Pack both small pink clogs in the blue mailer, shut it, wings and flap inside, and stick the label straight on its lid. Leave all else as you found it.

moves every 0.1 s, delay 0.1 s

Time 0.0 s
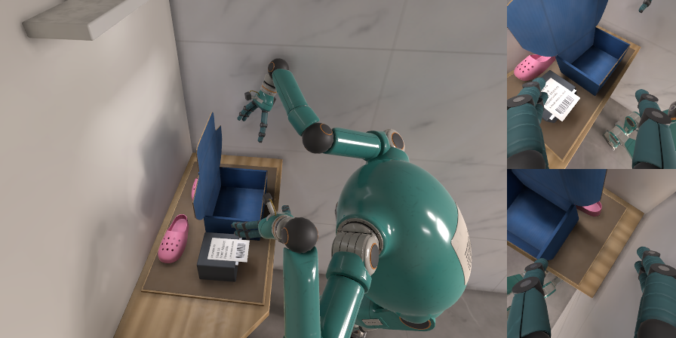C540 R499673513459590485454494588126t500425646i512574647m488574647e550648458 L507675400469562572589494545126t500575645i512426647m488426647e531695310

hold
R500497500e498502501 L500498500
R500491500e494506503 L501492500e493498504
R501484500500500501500e493504505 L501485500e489493507
R501479500e494497505 L500479500500500501500e489487507
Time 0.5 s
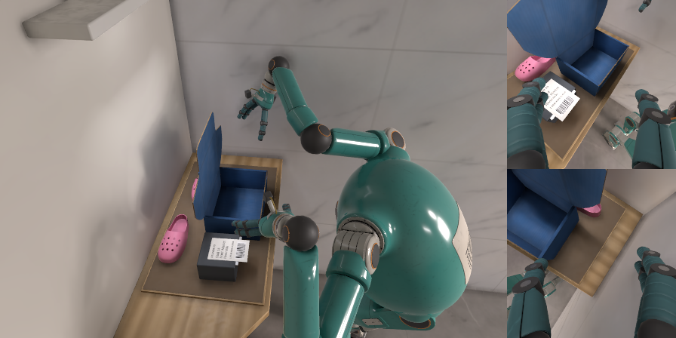C540 R499670513459590485454493588126t500425646i512574647m488574647e549649459 L507672400469562572589494545126t500575645i512426647m488426647e529694310

R501473499e498487505 L501474499e491481506
R501469499e502478504 L501471499e492476505
R501474500500500500500e503478502 L501475500500500500500e495478503
R500478500500500501500e503480501 L501478500e498481502
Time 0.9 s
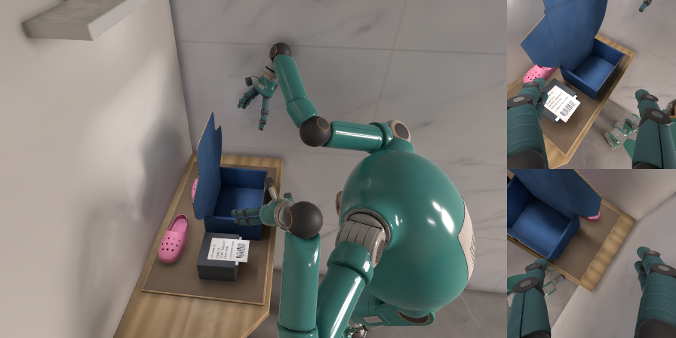C540 R499658513458590485454493588126t500425646i512574647m488574647e548644461 L507661399468562572589494544126t500575645i512426647m488426647e525686313

R500478500e503480500 L500479499e500481501
R501476500e504479501 L500478499e501479501
R501478500e504480502 L501478500500500501500e501480501
R501478500500500500500e504481502 L501478500e502480501
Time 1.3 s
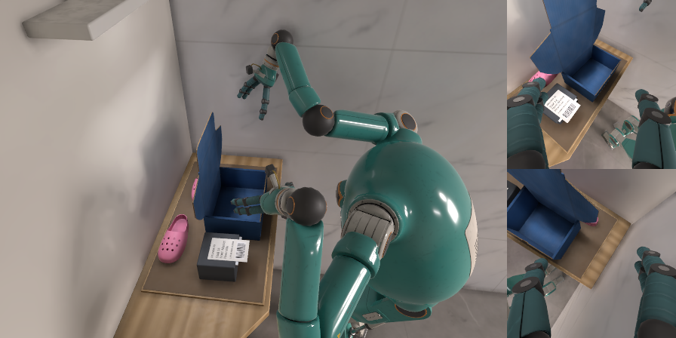C540 R500647513458589485454492588126t500425646i512574647m488574647e550632462 L508649399468561572590495544126t500575645i512426647m488426647e525674314

R500479500e505482502 L500480500e503481500
R500481500e505483503 L500481500e503481500
R499485500e505487504 L499483500e504483500
R499488501e506489505 L499486500500499499500e506485500
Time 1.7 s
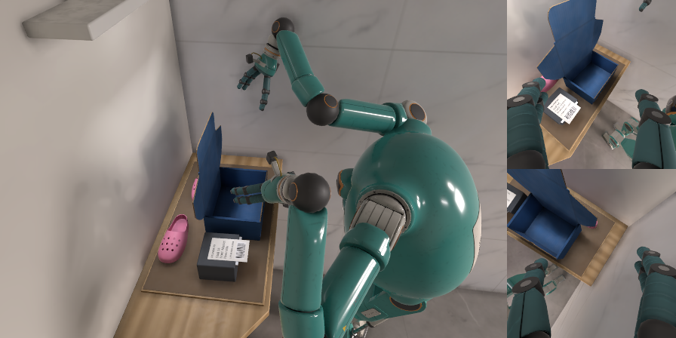C540 R500638513458589486454492588126t500425646i512574647m488574647e552625463 L508641399468561572590495544126t500575645i512426647m488426647e526666314

R498495501500500499500e507490505 L498492501e507489500
R497504502499500498500e503497504 L497501502499500498500e504497501
R497507501 Le499501502
hold
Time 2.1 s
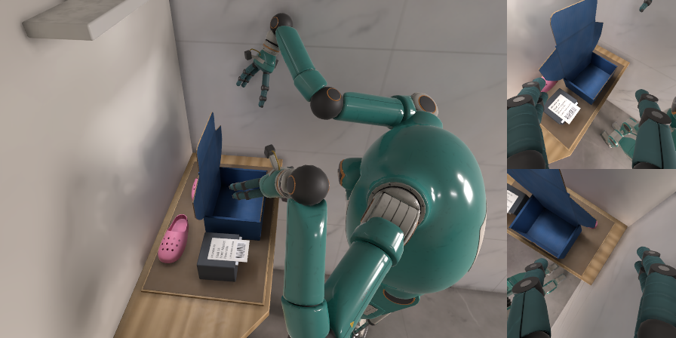C540 R499639513460590485453494588126t500425646i512574647m488574647e554622465 L507640400469562572589493544126t500575645i512426647m488426647e528663314

hold
R502496500
Rt500503500i500497500m500497500 L500499500t500497500i500504500m500504500
Rt500512500i500489500m500489500 L496499500501497498500t500488500i500512500m500512500
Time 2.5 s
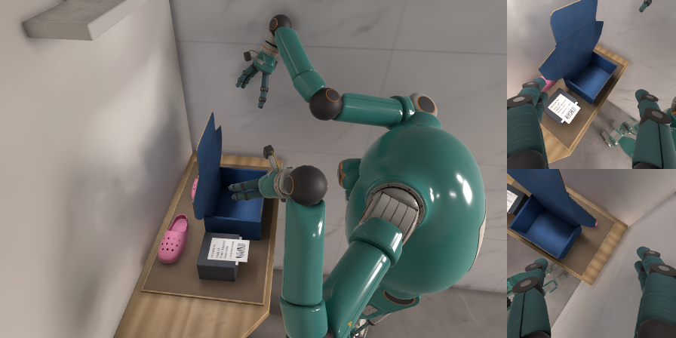C540 R499638513459590485454494588126t500425646i512574647m488574647e553623465 L507640400469562572589493545126t500575645i512426647m488426647e527664314

Ri500488500m500488500 L490499499503494494500t500488500i500512500m500512500
Rt500510499i500489499m500489499 L482499499505489489500t500490500i500511500m500511500
Rt500507499i500490499m500490499 L474500499507484485500t500493500i500511500m500511500
Rt500506500i500489500m500489500 L468502498508480482500t500494500i500511500m500511500
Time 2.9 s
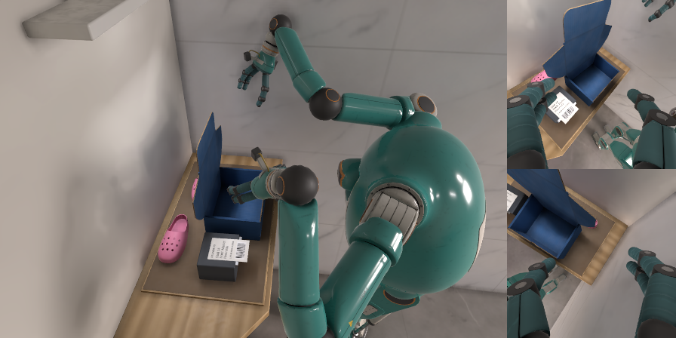C540 R499638513459590485454494588102t500439645i512558647m488558647e553623465 L499640400467562571579477557102t500561646i512442647m488442647e528662314

Rt500506500i500488500m500488500 L465504497508479481500t500494500i500511500m500511500
Rt500506500i500487500m500487500 L463506497508479481500t500494500i500511500m500511500
Rt500507500i500488500m500488500 L461508497507478481500t500493500i500511500m500511500
Rt500508500i500488500m500488500 L461512496507478481500t500492500i500511500m500511500
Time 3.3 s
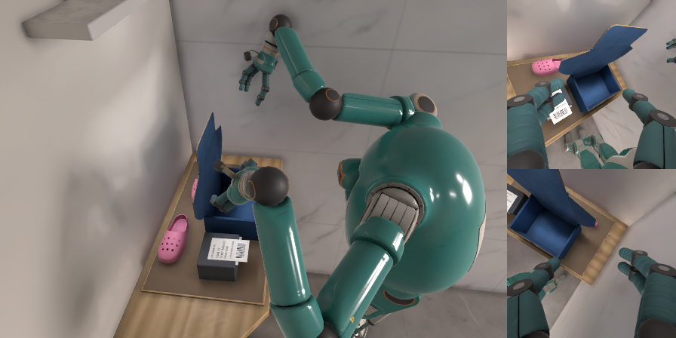C540 R499638513459590485454494588080t500446645i512544646m488544646e553623465 L483643398464565567547450573081t500554646i512455647m488455647e528658313

Rt500509500i500488500m500488500 L462514496507478481500t500491500i500512500m500512500
Rt500509500i500488500m500488500 L462517496506478481500t500491500i500512500m500512500
Rt500509500i500488500m500488500 L462520495505478481500t500491500i500512500m500512500
Rt500509500i500488500m500488500 L464523495505478481500t500492500i500512500m500512500
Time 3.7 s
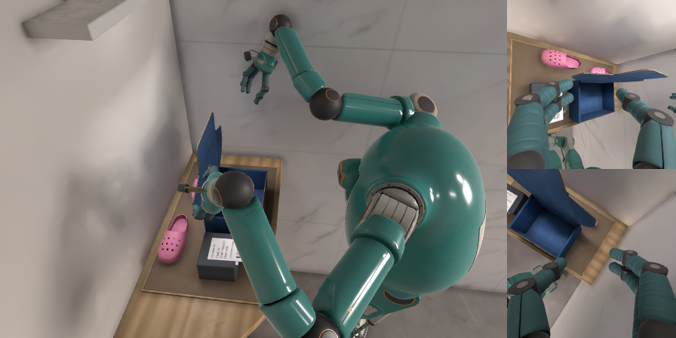C540 R499638513459590485454494588059t500456646i512532647m488532647e553623465 L469649397462569562510437577061t500545646i512467647m488467647e527654313

Rt500512500i500495500m500495500 L466525495505478481500t500489500i500511500m500511500
Rt500512500i500495500m500495500 L468528495504478481500t500488500i500506500m500506500
Rt500512500i500497500m500497500 L469530496504478481500t500488500i500504500m500504500
Rt500506500i500499500m500499500 L472532497504478481500t500488500
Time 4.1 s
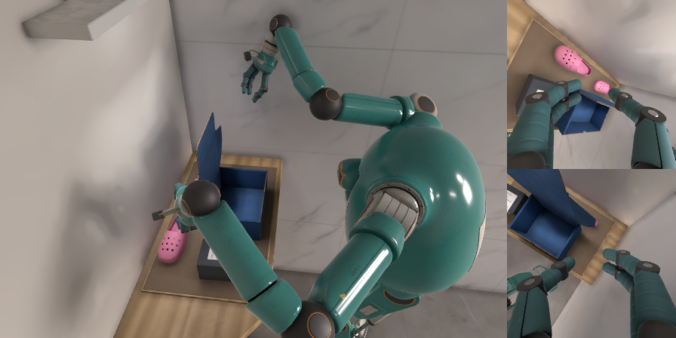C540 R499638513459590485454494588035t500470646i512523647m488523647e553623465 L453663394465577554462436566035t500530646i512478647m488478647e523648316

Rt500507498i500493498m500493498 L475534498503478480500t500493498i500507498m500507498
Rt500503500i500499500m500499500 L478536500502479480500t500497500i500501500m500501500
Rt500506499i500496499m500496499 L480536503503479480500t500497500
Rt500513496i500491497m500491497 L484537506503479479500
